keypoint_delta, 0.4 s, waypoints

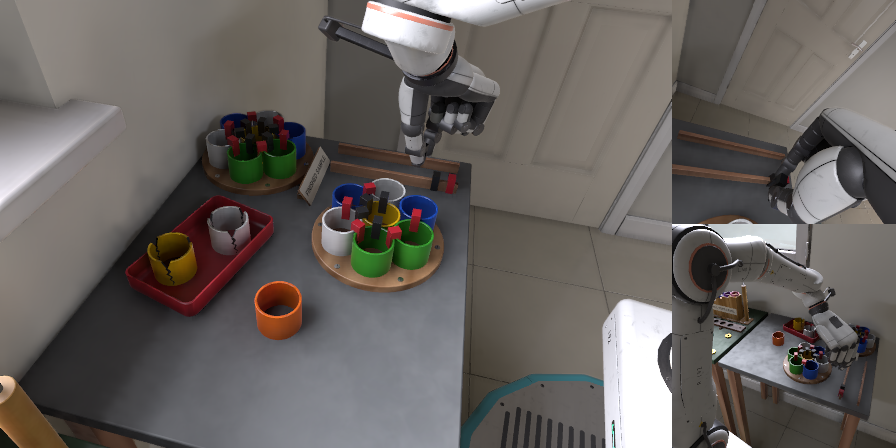R 154 399 616, 3 100 6, 61 -7 79, 0, tips 22 51 176, 23 81 177, 9 64 90, -14 60 80, -32 59 73. Base. Camera 493, 3 67 74, 100 -5 0

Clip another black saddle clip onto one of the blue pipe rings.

R467490431503499503507500485t502519494i503482493m500499500r500500500l500500500 B500500500
